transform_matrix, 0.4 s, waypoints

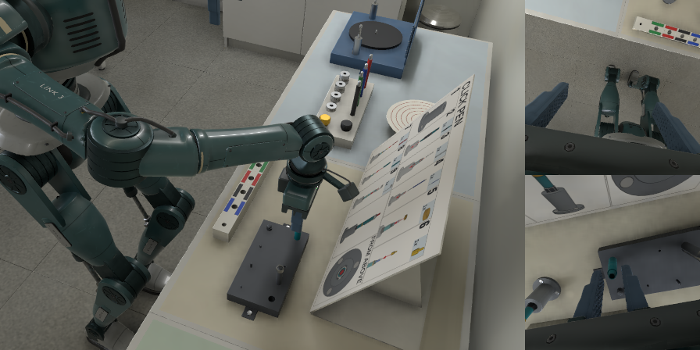R 574 -99 80, 0 1 -100, 0 -100 -1, 25. L 305 178 337, 0 0 -100, 0 -100 0, 110. Base. Camera 696 -703 803, -22 67 -70, 94 35 4
right matrix: 1.000 0.001 0.001 0.574 0.001 -1.000 0.015 -0.099 0.001 -0.015 -1.000 0.080; gripper: 0.025
left matrix: 1.000 0.002 0.001 0.305 0.002 -1.000 -0.001 0.178 0.001 0.001 -1.000 0.337; gripper: 0.110
base: 0.000 0.000 0.000

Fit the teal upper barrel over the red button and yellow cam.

right matrix: 1.000 0.003 -0.001 0.575 0.003 -1.000 0.013 -0.099 -0.001 -0.013 -1.000 0.058; gripper: 0.000
base: -0.001 0.000 0.000
